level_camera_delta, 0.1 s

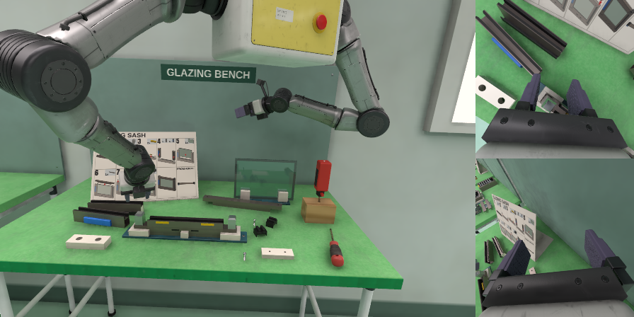R 37 89 1074, -76 34 55, 59 0 81, 94. L -311 330 741, -28 77 57, 89 -2 46, 47. Base. Camera 455, 1 26 96, 100 -4 0

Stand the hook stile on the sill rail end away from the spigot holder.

R500500500 L478499516496481497500 B500500500
